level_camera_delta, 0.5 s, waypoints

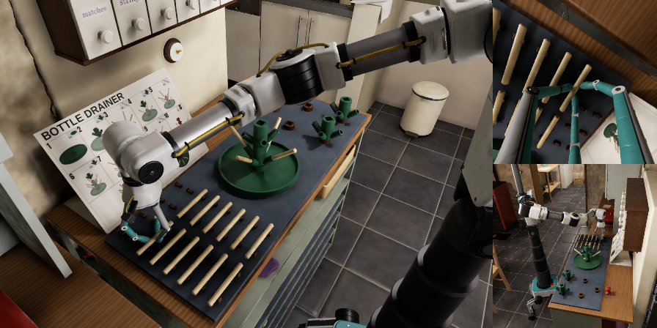R -229 692 510, 0 100 0, -83 0 56, 19, tips 0 -11 199, 16 10 200, -15 10 200. Camera 723, 0 66 75, 100 0 0

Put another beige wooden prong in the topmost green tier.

R509461515494506502485t500500501i499498500m500498499
